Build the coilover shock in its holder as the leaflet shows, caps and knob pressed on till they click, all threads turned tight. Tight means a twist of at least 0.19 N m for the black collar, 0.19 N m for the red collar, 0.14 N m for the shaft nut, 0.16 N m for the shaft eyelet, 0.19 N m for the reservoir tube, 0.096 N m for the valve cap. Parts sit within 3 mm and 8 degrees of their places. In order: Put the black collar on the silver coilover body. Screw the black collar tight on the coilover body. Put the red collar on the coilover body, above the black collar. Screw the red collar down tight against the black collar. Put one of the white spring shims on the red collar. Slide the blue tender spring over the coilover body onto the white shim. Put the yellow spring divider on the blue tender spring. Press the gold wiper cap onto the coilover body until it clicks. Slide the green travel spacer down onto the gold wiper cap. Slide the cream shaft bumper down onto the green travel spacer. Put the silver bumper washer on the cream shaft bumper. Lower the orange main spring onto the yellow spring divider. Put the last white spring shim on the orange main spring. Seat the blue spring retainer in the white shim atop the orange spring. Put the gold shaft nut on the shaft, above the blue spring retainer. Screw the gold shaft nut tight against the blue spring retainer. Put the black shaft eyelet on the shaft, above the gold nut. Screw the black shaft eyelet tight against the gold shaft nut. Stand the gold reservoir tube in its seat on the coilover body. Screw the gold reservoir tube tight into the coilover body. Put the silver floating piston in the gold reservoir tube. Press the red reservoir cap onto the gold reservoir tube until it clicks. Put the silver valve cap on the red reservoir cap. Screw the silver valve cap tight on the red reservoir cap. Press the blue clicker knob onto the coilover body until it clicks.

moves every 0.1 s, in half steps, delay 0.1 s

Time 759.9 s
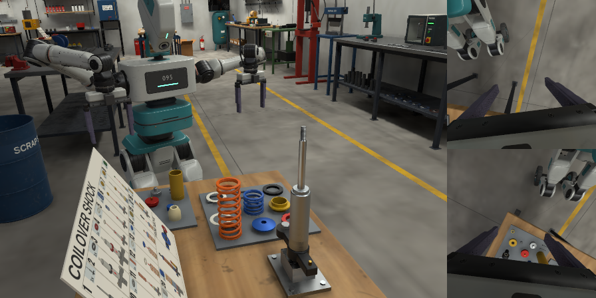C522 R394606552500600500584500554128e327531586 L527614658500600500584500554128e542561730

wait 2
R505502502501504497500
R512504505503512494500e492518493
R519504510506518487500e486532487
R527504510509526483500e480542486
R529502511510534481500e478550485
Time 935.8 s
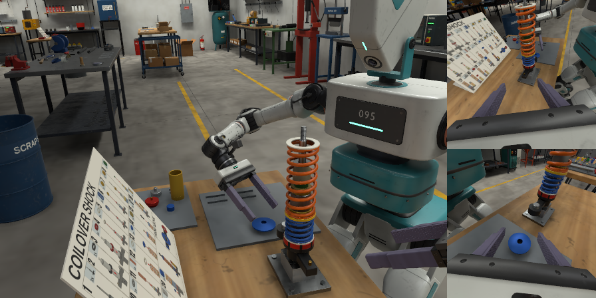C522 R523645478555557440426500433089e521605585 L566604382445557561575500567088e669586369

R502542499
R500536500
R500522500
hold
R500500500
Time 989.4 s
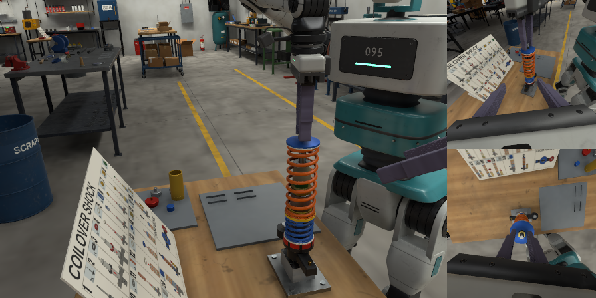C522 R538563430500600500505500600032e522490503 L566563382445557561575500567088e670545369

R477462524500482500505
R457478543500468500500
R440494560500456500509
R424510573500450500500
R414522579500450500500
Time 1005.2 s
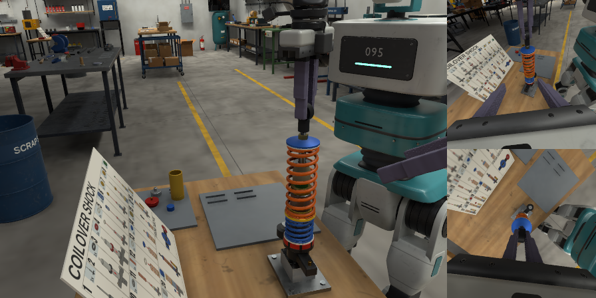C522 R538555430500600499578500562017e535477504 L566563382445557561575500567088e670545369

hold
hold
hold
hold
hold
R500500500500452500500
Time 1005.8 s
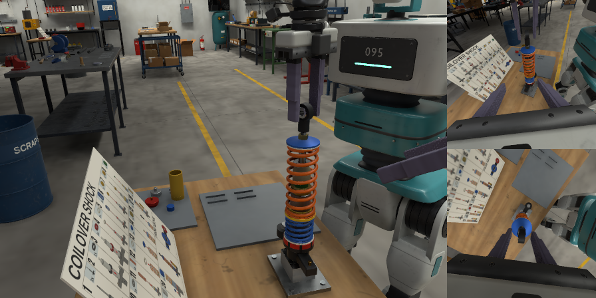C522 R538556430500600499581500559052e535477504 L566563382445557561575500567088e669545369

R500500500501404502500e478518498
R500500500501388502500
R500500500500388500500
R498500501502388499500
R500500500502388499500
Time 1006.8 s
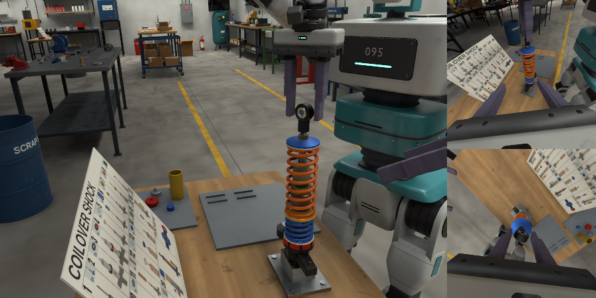C522 R538556430500600500406500533052e522490503 L566563382445557561575500567088e670545369

R500502500500388500500
R502500499500388500500e488520495
R500500500500388500500
R500500500502388499500
R500500500502388499500
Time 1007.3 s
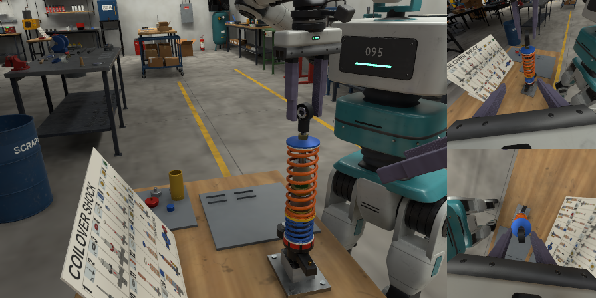C522 R538556430500600500419500441052e518497502 L566563382445557561575500567088e670545369

R500500500500388500500
R500500500500388500500e494516497
R500500500500388500500
R502500499500388500500
R500502500500388500500
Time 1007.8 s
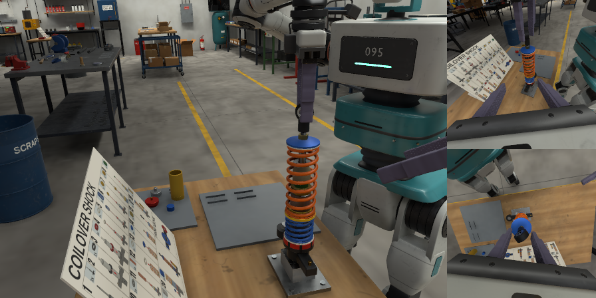C522 R538556430500600500513500401052e516503500 L566563382445557561575500567088e670545369

R500502500500396500460
R500500500501436502460
R500500500501478502460
R500500500500496500460
R500500500500500500490
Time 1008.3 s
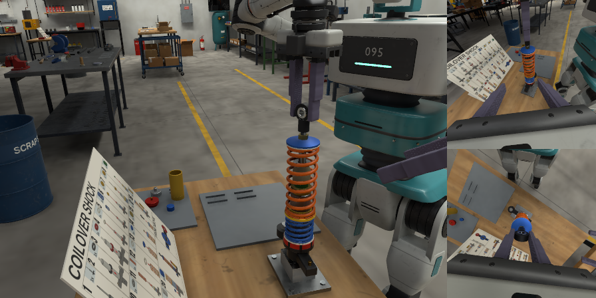C522 R538556430500600500559500419037e515505499 L566563382445557561575500567088e670545369

R500500500500500500490
R500500500500500500490
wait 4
R500500500500548500500
R500500500500594500500e506480506
R500500500500608500500
R500500500500608500500
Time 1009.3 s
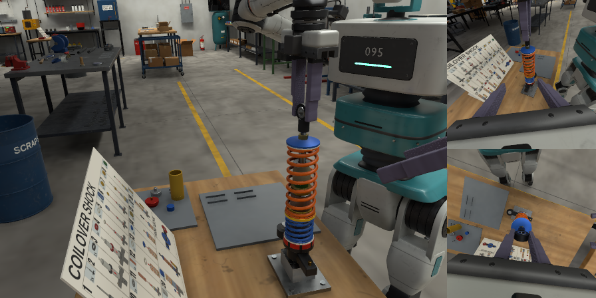C522 R538556430500600500508500400037e516502500 L566563382445557561575500567088e670545369

R500500500500610500500
R500500500500610500500
R500500500500610500500e511476507
R500500500500610500500
R500500500500610500500
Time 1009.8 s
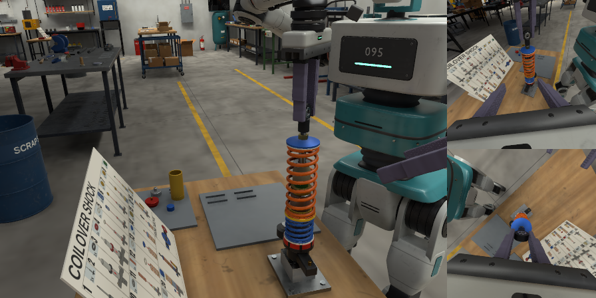C522 R538556430500600500418500443037e518497502 L566564382445557561575500567088e669545369

R500498500500610500500
R500498500500610500500
R500498500500608500500
R500498500500608500500e517470506
R500498500500610500500
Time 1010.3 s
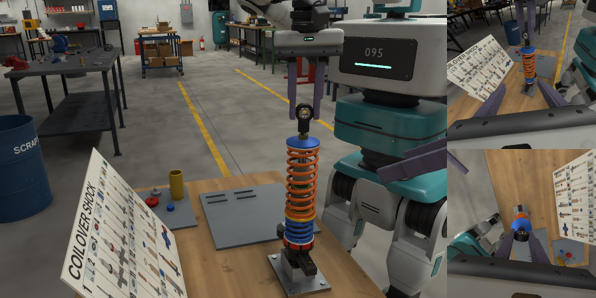C522 R538556430500600500405500533037e522491503 L566563382445557561575500567088e669545369

R500498500500610500500
R500498500501610502500
R500498500501610502500
R500498500501610502500
R500498500501610502500
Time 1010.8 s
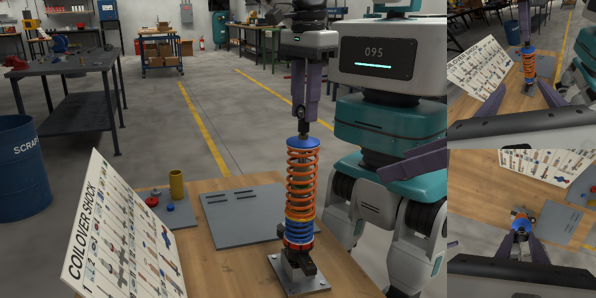C522 R538556430500600500492500600037e527484504 L566563382445557561575500567088e669545369

R500498500500608500500e531470503
R500498500500608500500
R500498500501602502515
R498498501500564500500
R498498501500522500500
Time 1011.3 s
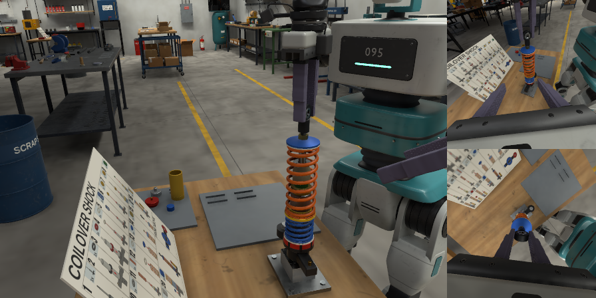C522 R538556430500600500572500569037e534478504 L566563382445557561575500567088e669545369

R500498500
hold
hold
hold
hold
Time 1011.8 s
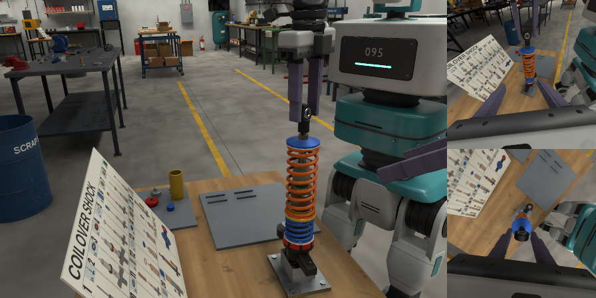C522 R538556430500600500573500568052e534478504 L566563382445557561575500567088e669545369

R500500500500452500500
R500500500500404500500
R498500501500390500500
R498500501500388500500
R500500500500388500500
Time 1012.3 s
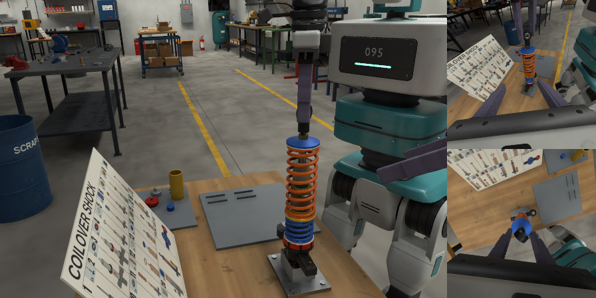C522 R538556430500600500504500600052e528483504 L566563382445557561575500567088e669545369

R502500499500388500500
R500500500500388500500e482522496
R500500500500388500500
R500500500500388500500
R500502500500388500500
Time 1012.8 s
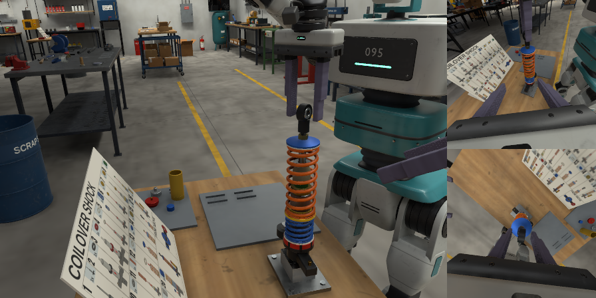C522 R538556430500600500409500542052e522490503 L566563382445557561575500567088e670545369

R500500500500388500500
R500500500500388500500e488520495
R500500500500388500500
R502500499500388500500
R500500500500388500500
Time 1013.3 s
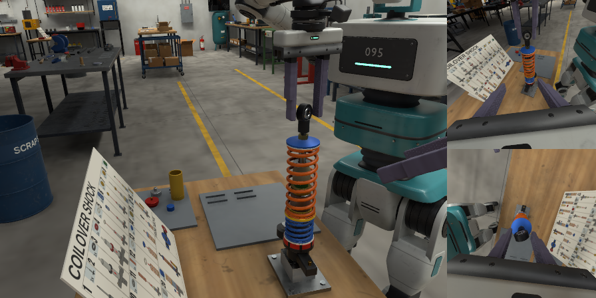C522 R538556430500600500420500440052e518497502 L566563382445557561575500567088e670545369

R500502500502388499500
R500502500502388499500e494516494
R500500500500388500500
R500498500500388500500
R500500500500388500500
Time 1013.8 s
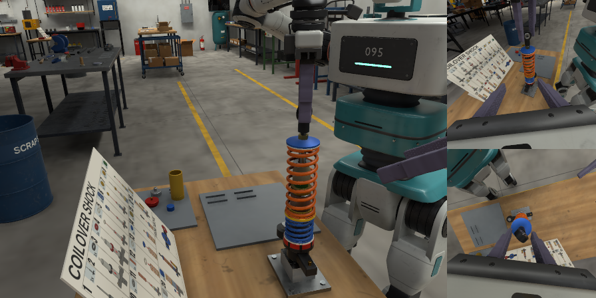C522 R538556430500600500514500401052e516502500 L566563382445557561575500567088e670545369

R500502500500388500500
R500500500500396500460
R500500500500436500460
R500500500501478502460
hold
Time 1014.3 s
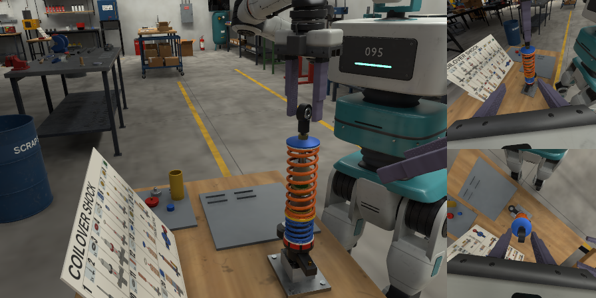C522 R538556430500600500568500427052e515506499 L566563382445557561575500567088e670545369

R500500500500500500500
R500500500499500498463
hold
R500500500500500500500
hold
R500500500
hold
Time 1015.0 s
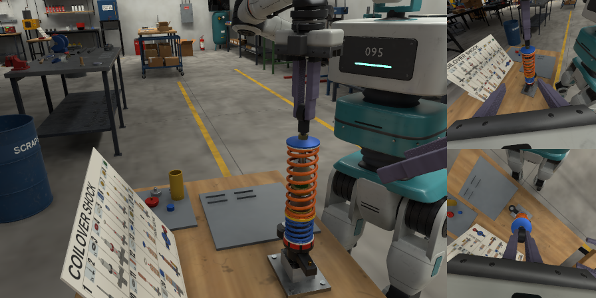C522 R538556430500600500568500427017e515506499 L566563382445557561575500567088e670545369

hold
R500500500500548500500
R500500500500596500500e506480506
R500500500500610500500
R500500500500612500500
R500500500500612500500
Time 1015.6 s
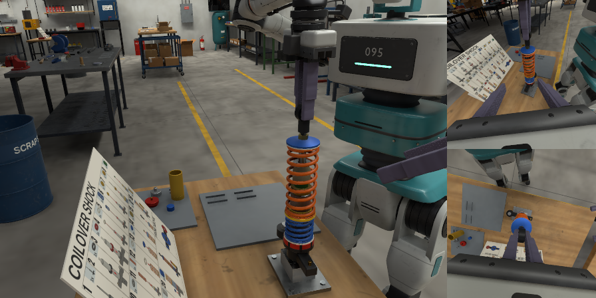C522 R538556430500600500508500400017e516502500 L566563382445557561575500567088e670545369

R500500500500612500500
R500500500500612500500e508476507
R500500500500612500500
R500500500500612500500
R500500500500614500500
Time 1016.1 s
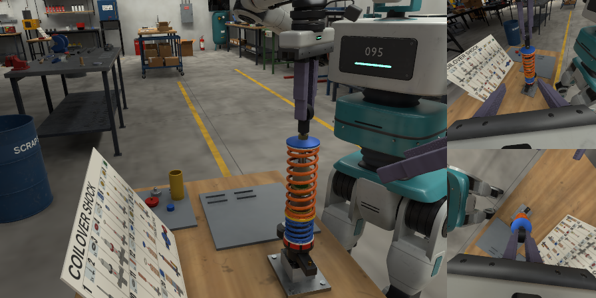C522 R538556430500600500416500445017e518496502 L566563382445557561575500567088e670545369

R500500500500614500500
R500500500500612500500e516472505
R500500500500612500500
R500500500500612500500
R500500500500612500500
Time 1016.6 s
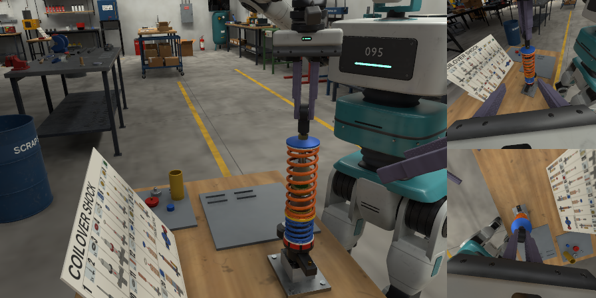C522 R538556430500600500412500548017e522490503 L566563382445557561575500567088e670545369

R500500500500612500500
R500500500501612502500
R500500500501612502500e528470500
R498500501500612500500
R500500500500612500500
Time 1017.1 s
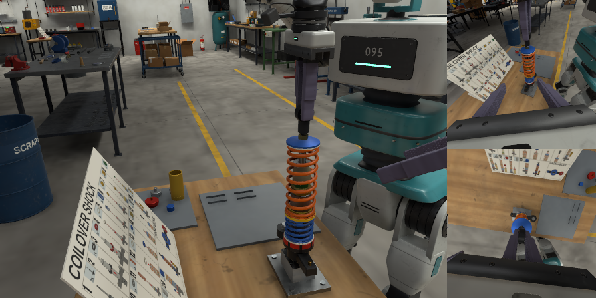C522 R538556430500600500510500599017e528483504 L566563382445557561575500567088e670545369

R500500500500612500500
R500500500500604500535
R500500500500566500500
hold
hold
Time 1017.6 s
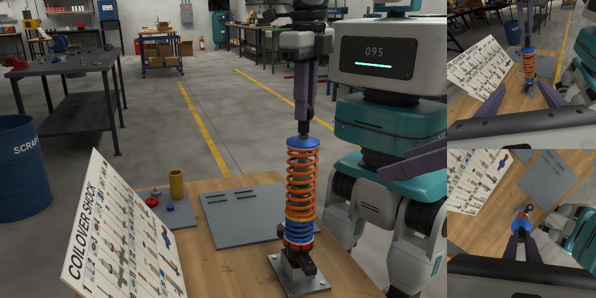C522 R538556430500600500573500568017e533478504 L566563382445557561575500567088e670545369

hold
hold
hold
hold
hold
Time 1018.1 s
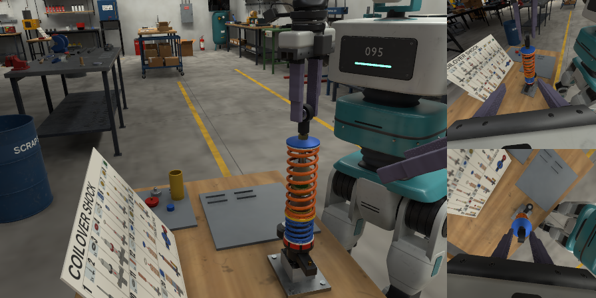C522 R538556430500600500573500568052e533478504 L566563382445557561575500567088e670545369

hold
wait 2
R500500500500454500500
R500500500500406500500e478520498
R497500499500388500500
R500500500500388500500
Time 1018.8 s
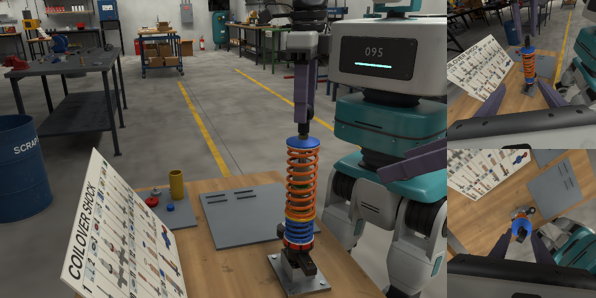C522 R538556430500600500525500597052e529482504 L566563382445557561575500567088e670545369

R500500500500388500500
R500500500500388500500
R500500500500388500500
R500500500500388500500e485520497
R500500500500388500500
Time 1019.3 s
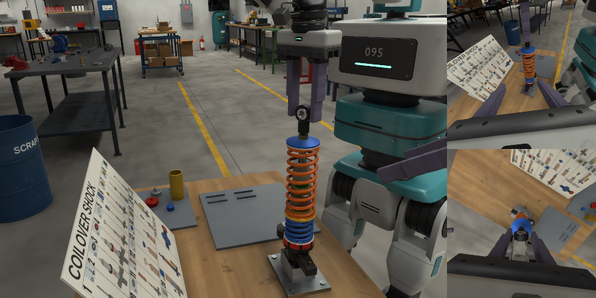C522 R538556430500600500420500560052e523489503 L566563382445557561575500567088e670545369

R500500500500388500500
R500502500500388500500
R500500500500388500500
R500500500500388500500
R502500499500388500500e491518496
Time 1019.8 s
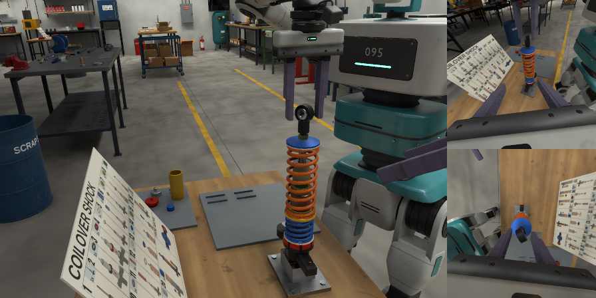C522 R538556430500600500405500469052e518496502 L566563382445557561575500567088e670545369

R502500499500388500500
R500500500500388500500
R500502500502388499500
R500500500502388499500
R500500500500388500500
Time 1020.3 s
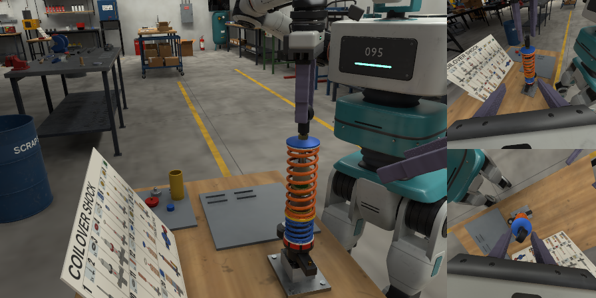C522 R538556430500600500493500400052e516502500 L566563382445557561575500567088e670545369

R500500500500388500500e496512498
R500500500500388500500
R500500500500396500460
R500502500500434500460
R500500500500476500460
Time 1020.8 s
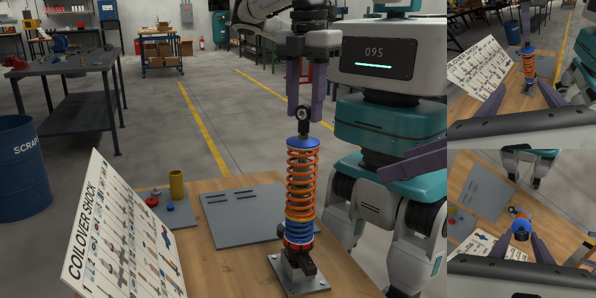C522 R538556430500600500567500426052e515506499 L566563382445557561575500567088e670545369

hold
R500500500500502500460
R500500500500502500490
R500500500500500500490
R500500500500500500490
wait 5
R500500500500548500500
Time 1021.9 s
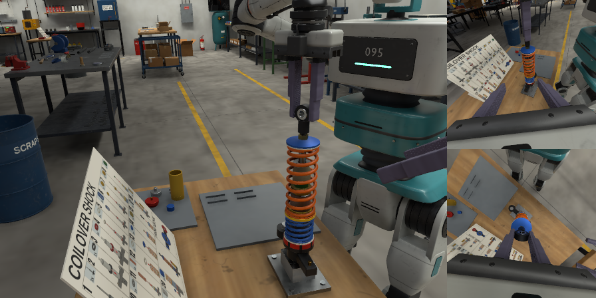C522 R538556430500600500565500424037e515506499 L566563382445557561575500567088e669545369

R500500500500596500500
R500500500500612500500
R500500500500612500500
R500500500500612500500e508476507
R500500500500612500500
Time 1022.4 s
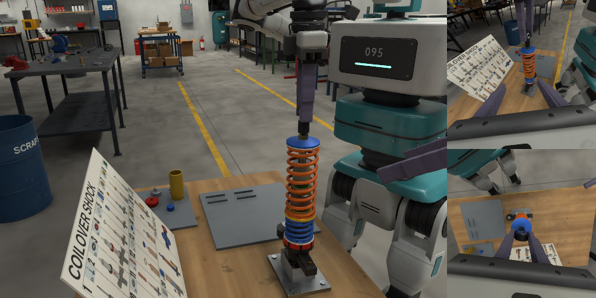C522 R538556430500600500476500403037e516501501 L566563382445557561575500567088e669545369

R500500500500612500500
R500500500500612500500
R500500500500612500500
R500500500500612500500e512474505
R500500500500614500500
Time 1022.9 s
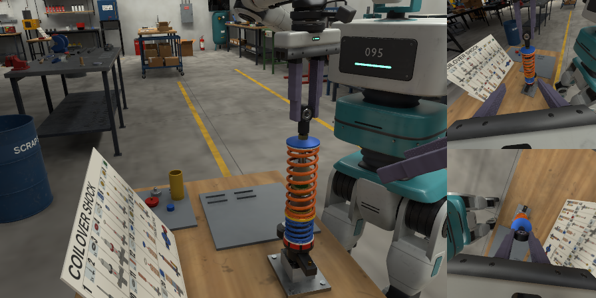C522 R538556430500600500403500474037e519496502 L566563382445557561575500567088e669545369

R500500500500614500500
R500500500500612500500
R500500500500612500500
R500500500500612500500e521472504
R500500500500612500500
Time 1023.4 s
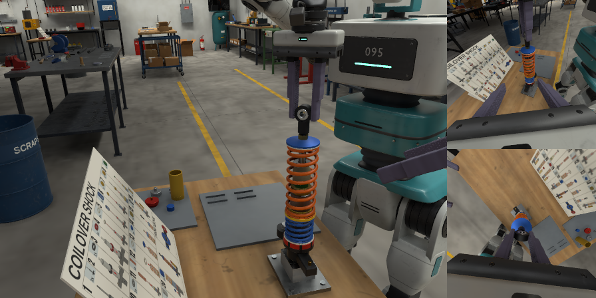C522 R538556430500600500440500580037e523489503 L566564382445557561575500567088e669545369

R500500500500612500500
R500500500500612500500
R500500500500612500500
R500500500500612500500e529470502
R500500500500614500500
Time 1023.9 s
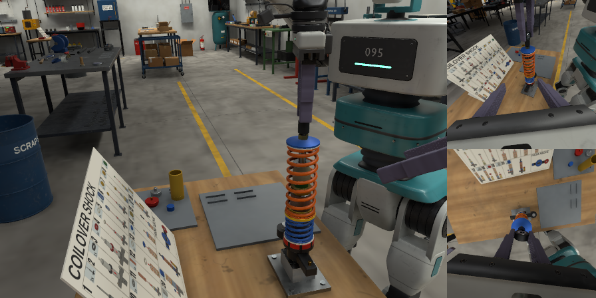C522 R538556430500600500531500595037e529482504 L566563382445557561575500567088e669545369

R500500500500606500515
R500500500500564500500
R500500500500522500500
hold
hold
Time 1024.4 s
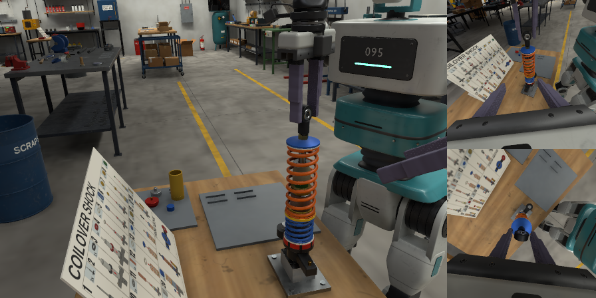C522 R538556430500600500574500568052e533478504 L566563382445557561575500567088e669545369

hold
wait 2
R500500500500452500500
R500500500500404500500
R497500499500388500500
R498500501500388500500
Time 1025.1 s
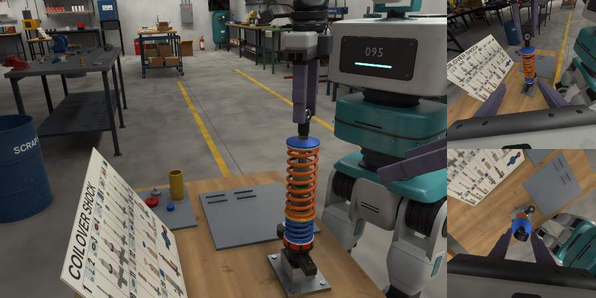C522 R538556430500600500525500597052e528483504 L566563382445557561575500567088e670545369

R500500500500388500500
R500500500500388500500e480522497
R500502500500388500500
R500502500500388500500
R500500500500388500500
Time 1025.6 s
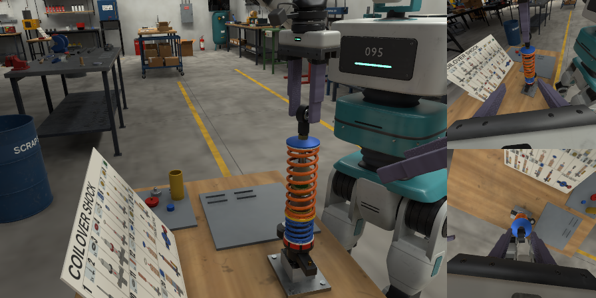C522 R538556430500600500427500568052e522490503 L566563382445557561575500567088e670545369

R500498500500388500500
R502500499500388500500
R502502499500388500500e490520494
R500500500502388499500
R500500500500388500500
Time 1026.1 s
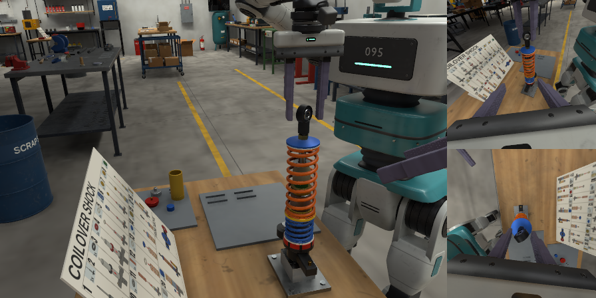C522 R538556430500600500405500469052e519496502 L566563382445557561575500567088e670545369

R500502500500388500500
R500500500500388500500
R500500500502388499500e494516494
R500500500502388499500
R502500499500388500500
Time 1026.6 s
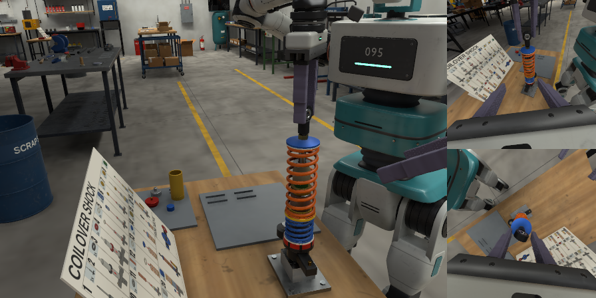C522 R538556430500600500482500402052e516502500 L566563382445557561575500567088e670545369

R500500500500388500500
R500500500500388500500
R500500500500396500460
R500500500500436500460
R501500502500478500460
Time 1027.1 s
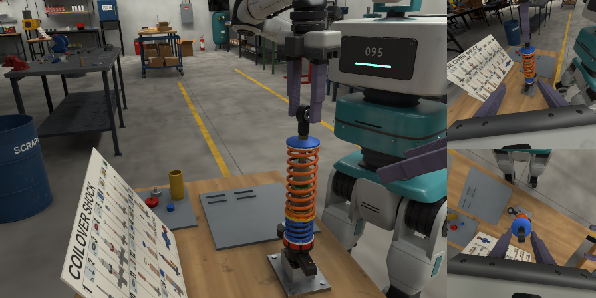C522 R538556430500600500565500424052e515507499 L566563382445557561575500567088e670545369

R500500500
hold
R500500500500500500460
R500500500500500500476
hold
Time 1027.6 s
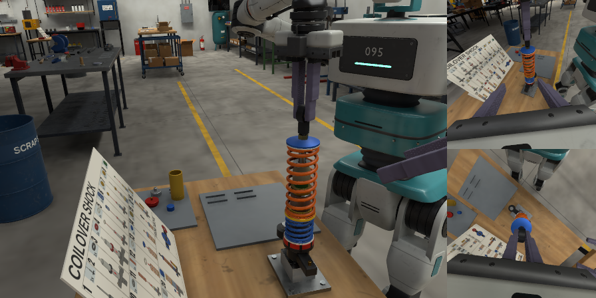C522 R538556430500600500568500427017e515507499 L566563382445557561575500567088e670545369

hold
hold
R500500500500548500500
R500500500500596500500e506480506
R500500500500610500500
R500500500500612500500
